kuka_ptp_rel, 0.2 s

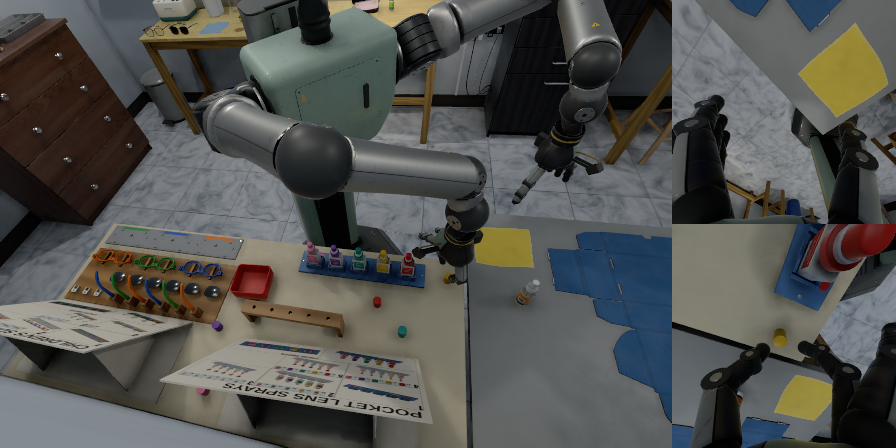R joints 110 -5 -121 93 -54 20 23, 460 81 821, -3 3 -100, -97 23 4, 32, tips 0 -26 145, 23 102 129, 0 24 147, -23 102 129. L joints 138 68 -141 121 -77 11 -130, 418 394 889, -1 0 -100, 4 -100 0, 126, tips 0 76 145, 23 -74 147, 0 -74 147, -23 -74 147. Torso joints 649. Base. Camera 717 -275 1557, -57 21 -79, 48 87 -12

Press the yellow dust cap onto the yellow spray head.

R: PTP_REL {A1 -0.85, A2 -1.45, A3 -0.75, A4 -2.01, A5 -0.08, A6 0.15, A7 -0.79}
R: GRIP(31.5)
L: PTP_REL {A1 0.00, A2 -0.05, A3 0.03, A4 0.07, A5 0.00, A6 0.00, A7 0.12}
